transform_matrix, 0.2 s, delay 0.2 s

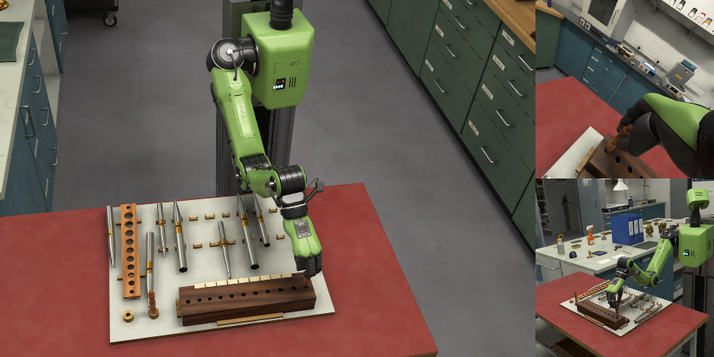R 697 -140 1035, 11 3 -99, 99 0 11, 7, tips 15 36 124, 24 60 126, 6 56 125, -10 37 62. Base. Camera 1490 -590 2167, -67 28 -68, 32 94 6
matrix: -0.002 0.994 0.111 0.697 1.000 -0.001 0.030 -0.140 0.030 0.111 -0.993 1.035; gripper: 0.007; thumb: 0.015 0.036 0.124; index: 0.024 0.060 0.126; middle: 0.006 0.056 0.125; ring: -0.010 0.037 0.062
base: 0.000 0.000 0.000

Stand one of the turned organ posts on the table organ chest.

matrix: -0.002 0.994 0.111 0.697 1.000 -0.002 0.030 -0.140 0.030 0.111 -0.993 1.028; gripper: 0.000; thumb: 0.016 0.045 0.121; index: 0.022 0.053 0.124; middle: 0.006 0.053 0.124
